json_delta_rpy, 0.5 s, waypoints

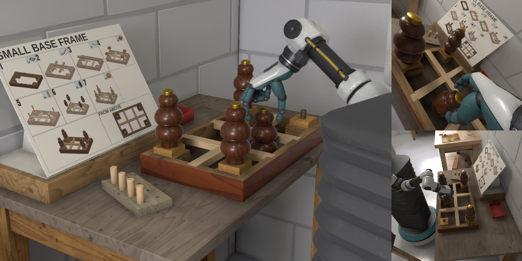R 531 -155 119, 0 0 -100, 77 64 0, 58, tips 15 10 125, 23 83 125, 6 83 125, -10 41 63, -22 40 55. Base. Camera -409 822 566, 73 -59 -34, -63 -78 -1

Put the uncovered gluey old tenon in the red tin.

{"arm": {"position": {"x": 3.4, "y": -19.7, "z": 42.6}, "rotation": {"roll": 0.0, "pitch": -0.1, "yaw": -3.3}, "grip": 0.41, "thumb": {"thumb_x": -0.4, "thumb_y": 12.4, "thumb_z": -0.4}, "index": {"index_x": 0.0, "index_y": -10.1, "index_z": 0.1}, "middle": {"middle_x": 0.0, "middle_y": -10.1, "middle_z": 0.1}, "ring": {"ring_x": 0.0, "ring_y": -0.6, "ring_z": 2.7}, "little": {"little_x": 0.8, "little_y": -0.7, "little_z": 3.6}}}
